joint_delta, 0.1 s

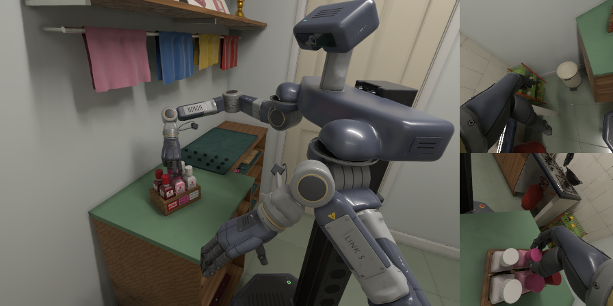R joints 48 87 -97 69 127 -78 -87, 501 -215 165, 0 0 -100, -19 98 0, 23, tips 15 26 124, 25 64 125, 6 66 125, -10 41 57, -21 40 52. L joints 101 61 -55 144 77 -102 27, 293 293 264, 0 0 -100, -100 0 0, 96, tips 15 12 123, 21 -106 124, 4 -106 125, -13 -107 122, -28 -104 102. Torso joints 585. Base. Camera 335 617 678, -5 -89 -45, -100 4 4

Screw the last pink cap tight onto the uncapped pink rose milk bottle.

R588521473633466690737485t503524492i498488496m500487495r500500500l500500500 L496505504498504499504500 T499 B500500500
